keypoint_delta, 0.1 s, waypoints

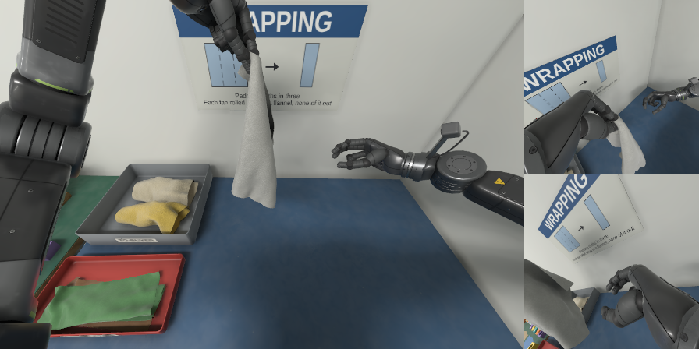R 203 306 377, -95 31 0, 0 0 100, 31, tips 15 24 124, 24 70 125, 6 69 126, -10 41 66, -21 39 59. L -21 84 366, 42 89 -18, -44 2 -90, 0, tips 14 -43 125, 25 -48 125, 6 -51 126, -10 -43 56, -22 -42 51. Base. Head 0 42. Camera 1396, 0 69 72, 100 0 0

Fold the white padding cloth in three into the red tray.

R500499500500500496500500505t500500500i500500500m500500500r500500500l501500499 L504497500485501488491501485t506461477i492517491m498519488r500500500l501501501 B500500500 E500503
